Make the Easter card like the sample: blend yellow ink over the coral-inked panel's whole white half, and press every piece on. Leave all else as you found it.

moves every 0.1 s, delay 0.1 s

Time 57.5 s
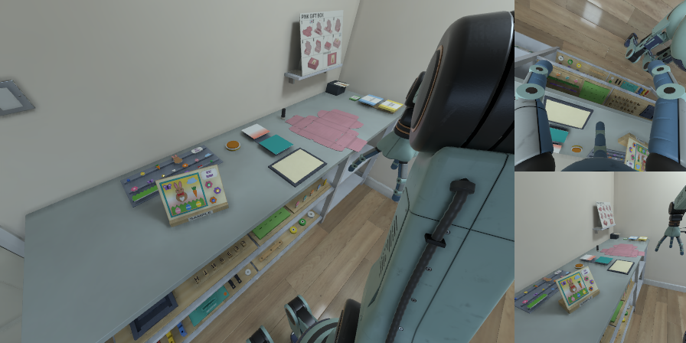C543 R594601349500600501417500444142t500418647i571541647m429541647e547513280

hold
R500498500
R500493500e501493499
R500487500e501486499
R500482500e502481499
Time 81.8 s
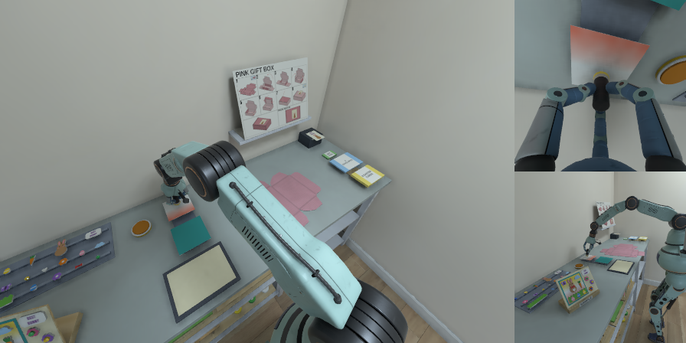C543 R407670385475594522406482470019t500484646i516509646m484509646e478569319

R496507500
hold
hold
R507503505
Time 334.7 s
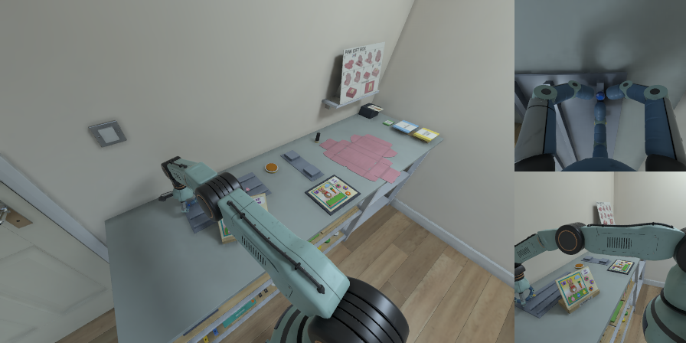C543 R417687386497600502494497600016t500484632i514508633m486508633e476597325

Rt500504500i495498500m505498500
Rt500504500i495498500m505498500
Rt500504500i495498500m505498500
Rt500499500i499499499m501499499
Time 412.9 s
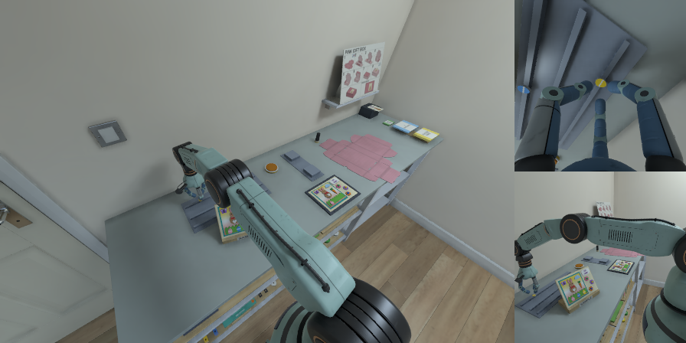C543 R430676394500600500445500584027t500478647i518511647m482511647e483589330

hold
hold
hold
R499508500501500500500
R499517500
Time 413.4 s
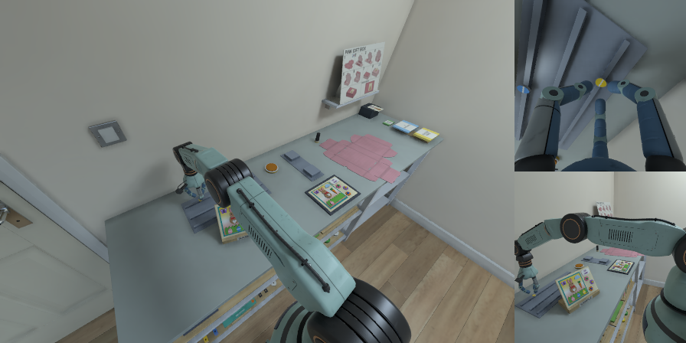C543 R430678394500600500445500584027t500478647i518511647m482511647e482589330

R500518499
R500513500
R500508500
hold
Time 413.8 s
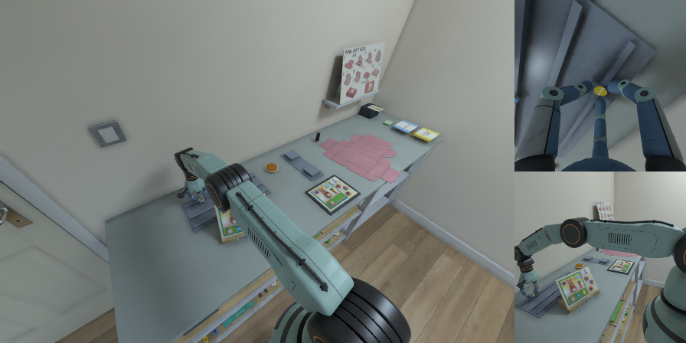C543 R430683394500600501445499584027t500478647i518511647m482510647e482593330

hold
Rt500505500i496497500m504498500
hold
Rt500505500i496497500m504498500
Rt500505500i500499500m504498500
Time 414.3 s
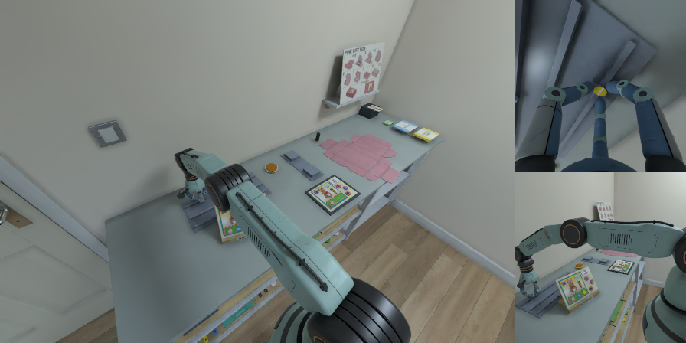C543 R430683394500600501445499584020t500483647i516510647m485509646e482593330

Rt500501500m504498500
Rm504498500
Rt500499499m504498500
Rt500505498i494495497m504498498
Rt500508497i491494496m505497497
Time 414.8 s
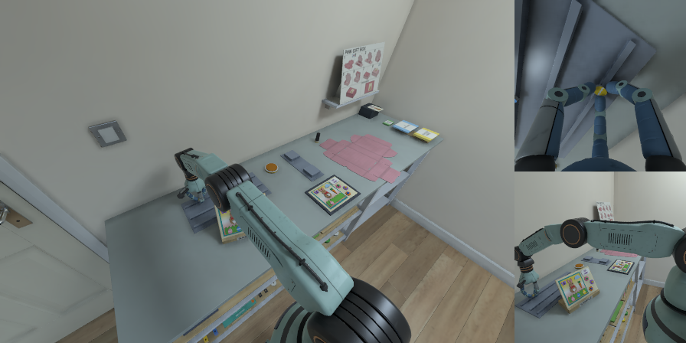C543 R430683394500600501445499584017t500483647i516510647m488506646e482593330

hold
Rt500506498i495494497m505497497
R500500499
R500498500i497493497
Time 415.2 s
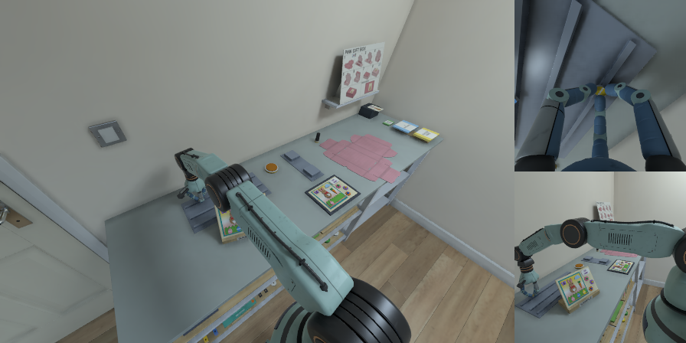C543 R430683394500600501445499584012t500486646i512510646m489506645e482593330

R499495500
R504491500t500503499i496498498m504498498
R513485502500499500500t500503499i495498498m505498498
R529486505t500504498i494498497m506497497
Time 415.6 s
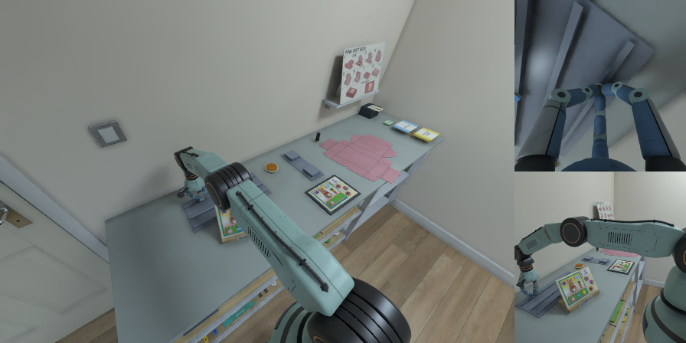C543 R431680394500600501445499583005t500489645i510505644m491505644e484587330

R546494507t500505498i493497497m507496497
R558498509t500506497i492496496m508496496
R562499510i491496495m509495495
R562500510t500507496i490495494m510495494
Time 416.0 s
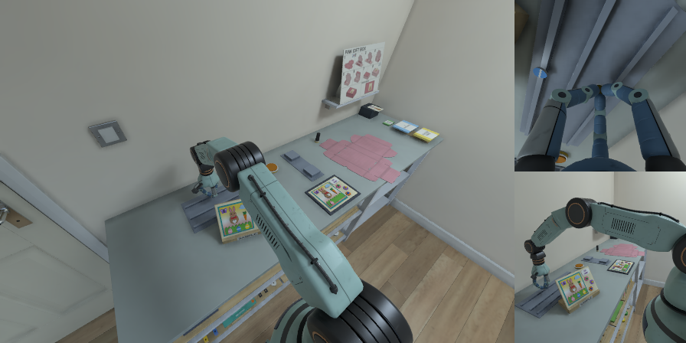C543 R452678398500600501444499583005t500489645i510505645m492505645e495572333

R563500510t500508495i489495493m511494493
R562500510t500509495i488494493m512493492
R562500510t500510495i487493492m513493492
R562500509t500511494i486493491m514492490
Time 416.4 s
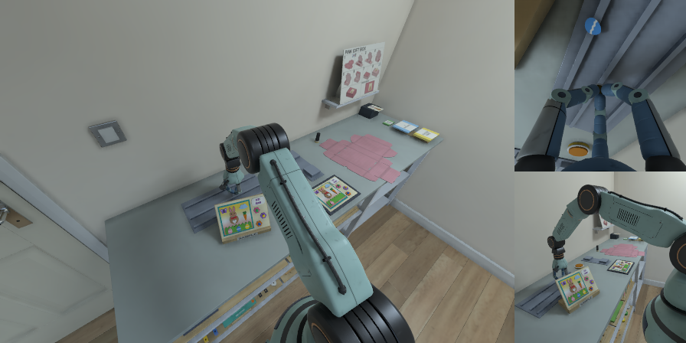C543 R480678402499600501444499583005t500489645i510505645m492505645e509564337

R562499510i485492491m515492490
R562500508t500512493i484492490m516491489
R561500507t500513493i483491489m517491488
R563500504t500514492i482491488m518490487
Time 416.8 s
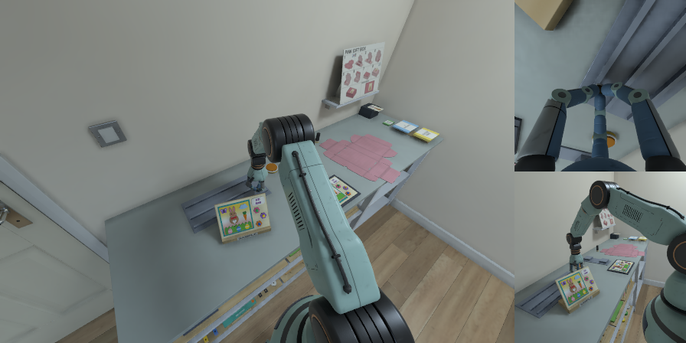C543 R508678406499600501444499583005t500490645i510505645m492505645e523560340

R563500501t500515491i481490487m519490486
R563500500i480489486m520489486
R561500497t500516490i479489485m520488484
R562500495t500517489i479488484m521488483
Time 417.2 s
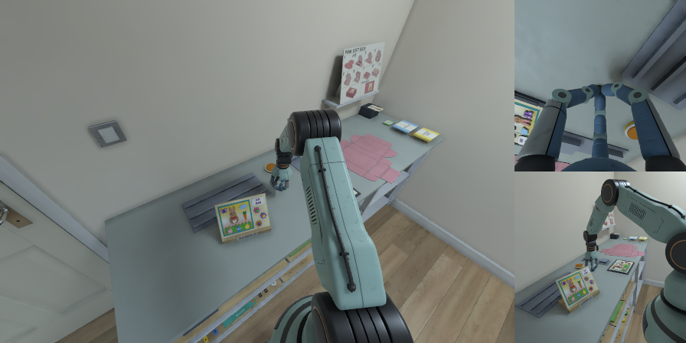C543 R536678407500600501444499583005t500490645i510505645m492505645e538558340

R562500495
R563500495
R562500494
R562500494
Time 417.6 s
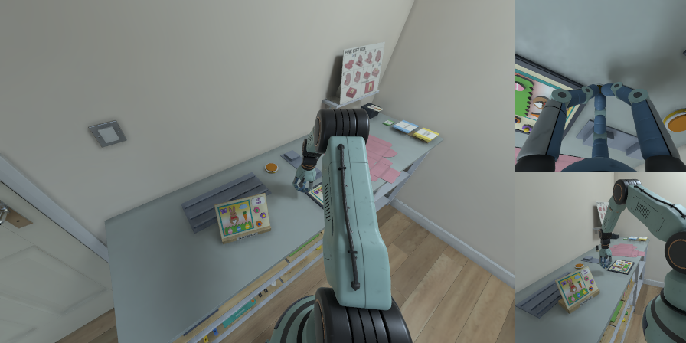C543 R564678404500600501444499583005t500490645i510505645m492505645e553558339

R562500495
R561500495
R561500494
R553500495
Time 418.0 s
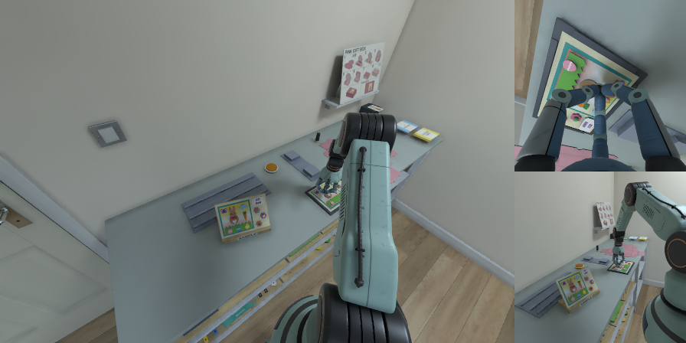C543 R591678402500600501444499583005t500490645i510505645m492505645e568561338

R540500497
R524500498
R510500499
hold
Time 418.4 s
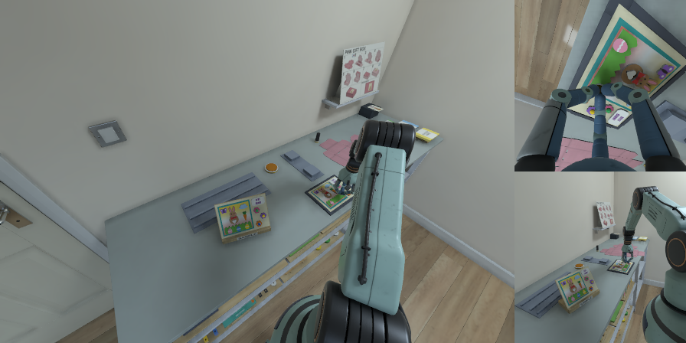C543 R606678400500600501444499583005t500490645i510505645m492505645e574564337

hold
hold
hold
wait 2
R499505501499499500500
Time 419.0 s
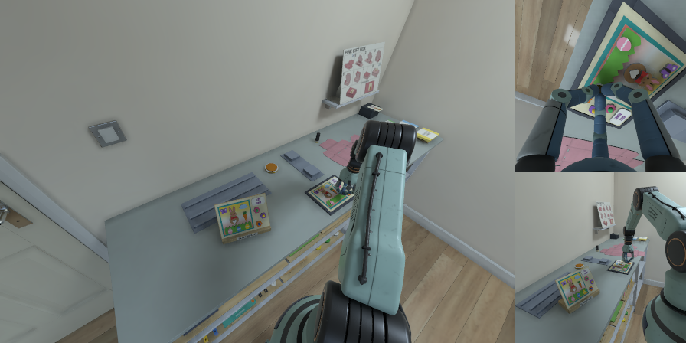C543 R606678400500600501444500583005t500490645i510505645m492505645e574564337

R499511501
R499512501
R500508501
R500504500
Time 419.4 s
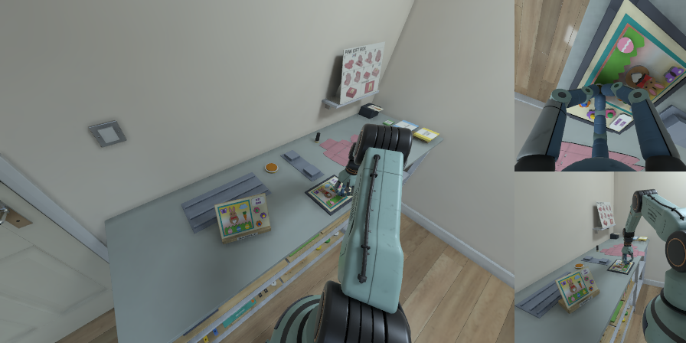C543 R606682400500600500444500583005t500490645i510505645m492505645e574568338

hold
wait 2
Rt500515491i480490486m519489486
Rt500506496i490495494m509495494
Rt500496500i502502500m497502500
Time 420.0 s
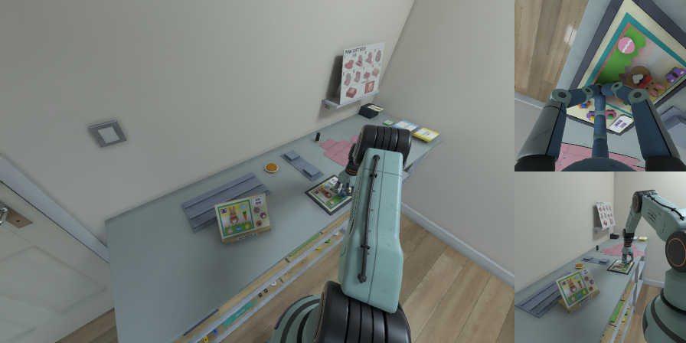C543 R606682400500600500444500583005t500490645i510505645m492505645e574568338

Rt500492502i506504502m492505502
Rt500491502i507505502m491506502
Rt500494502m493504502
Ri502502501m498501501
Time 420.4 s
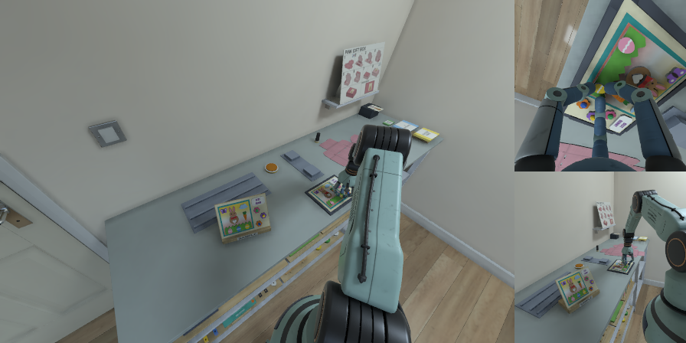C543 R606682400500600500444500583022t500481647i516509647m483510647e574568338

hold
R500498500t500501500
R500495500
R500495500
hold
